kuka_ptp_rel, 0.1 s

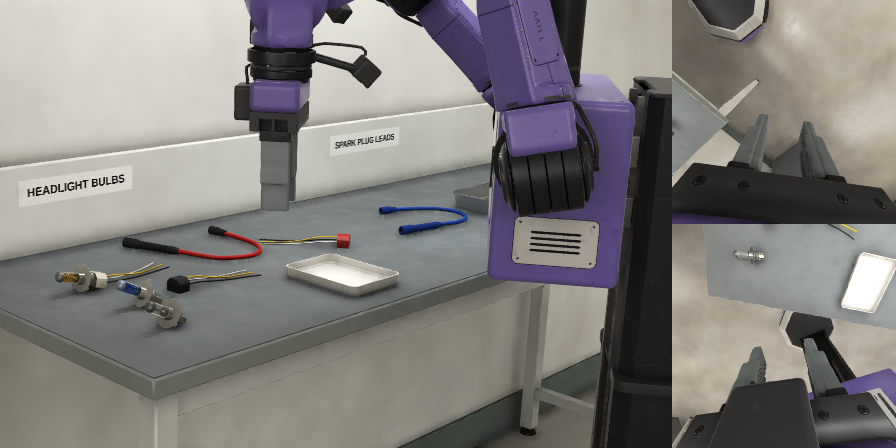R joints 135 3 76 75 98 115 -137, 426 63 333, 0 0 -100, -23 -97 0, 48. L joints 167 -12 -48 108 44 -88 -25, 357 460 295, -1 0 -100, -3 100 0, 39. Torso joints 730. Base. Camera 155 1593 557, 12 -96 -25, -99 -13 4

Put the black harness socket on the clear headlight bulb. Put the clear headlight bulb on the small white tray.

R: PTP_REL {A1 -0.64, A2 0.82, A3 -0.85, A4 0.84, A5 0.07, A6 -1.33, A7 10.65}
L: PTP_REL {A1 -1.20, A2 -0.96, A3 1.36, A4 0.05, A5 1.43, A6 -0.15, A7 3.14}
